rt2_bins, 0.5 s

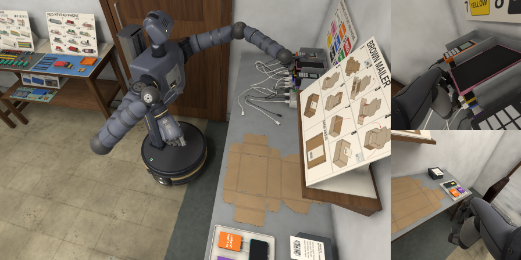R 417 -398 1041, 24 24 -94, 71 -70 0, 13, tips 17 28 106, 17 67 108, 6 43 74, -10 40 66, -22 39 60. L 687 388 911, 27 13 -95, 18 -98 -9, 1, tips 15 -35 106, 18 -58 109, 7 -45 63, -10 -43 55, -22 -42 50. Base. Camera 768 -862 1804, -34 54 -77, 88 46 -6

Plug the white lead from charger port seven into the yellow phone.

0 128 128 128 128 128 128 221 128 128 128 128 128 128 128 128 128 128 128 128 128 128 128 122 127 128 128 128 128 254 128 134 133 126 124 132 128 128 128 128 128 128 128 128 128 128 128 128
